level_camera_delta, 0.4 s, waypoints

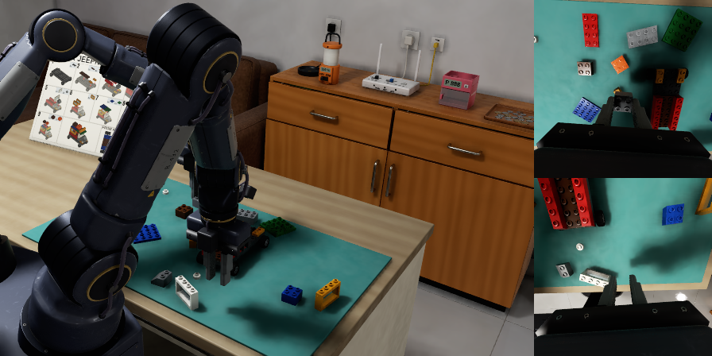R -64 634 891, 0 100 0, 87 0 -50, 23. L -121 609 1160, -1 100 0, 81 0 -58, 31. Base. Camera 719, 2 43 90, 100 -5 0

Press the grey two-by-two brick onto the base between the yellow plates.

R500501498500500500500 L597520480500491499469 B500500500
